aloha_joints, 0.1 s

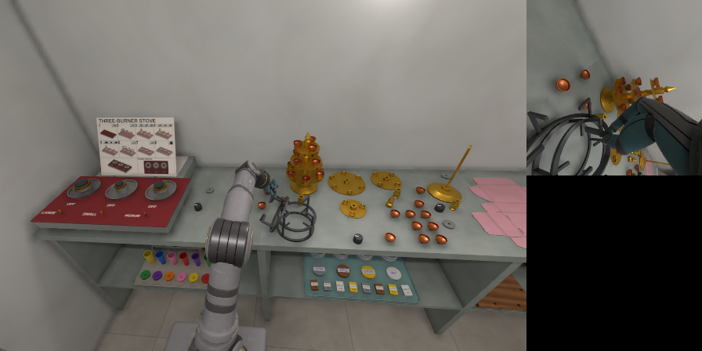R joints 21 25 23 84 -50 46 28, 592 -111 1044, -8 -39 -92, 98 -20 0, 0, tips 13 32 104, 14 44 106, 5 38 53. Torso joints 533. Base. Camera -95 -146 1678, 78 9 -61, 8 -100 -4
[0.373, 0.433, 0.408, 1.468, -0.871, 0.803, 0.488, 0.00, 0.013, 0.032, 0.104, 0.014, 0.044, 0.106, 0.005, 0.038, 0.053, 0.533, 0.000, 0.000, 0.000]

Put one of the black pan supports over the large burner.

[0.371, 0.441, 0.412, 1.440, -0.863, 0.821, 0.472, 0.00, 0.016, 0.058, 0.090, 0.020, 0.016, 0.089, 0.005, 0.038, 0.053, 0.533, 0.000, 0.000, 0.000]
